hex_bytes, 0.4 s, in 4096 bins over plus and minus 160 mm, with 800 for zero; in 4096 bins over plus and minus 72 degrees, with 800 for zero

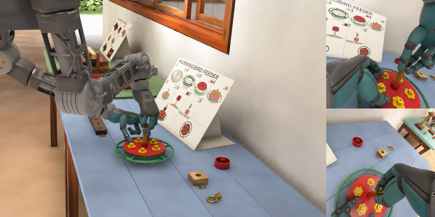R -28 524 1331, -15 96 23, 57 27 -78, 9, tips 16 31 125, 24 56 126, 6 55 125, -11 43 56. L -54 584 1377, 44 63 -64, -86 9 -50, 53, tips 16 -13 125, 24 -80 125, 6 -81 125, -10 -40 66. Base. Camera 640, 2 32 95, 100 -6 0

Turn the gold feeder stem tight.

8137F28017FF74956ACF87F272C82781A8A281E80988781C8008008008008008008008008006AC80080080080080080080C810801800800800800800800
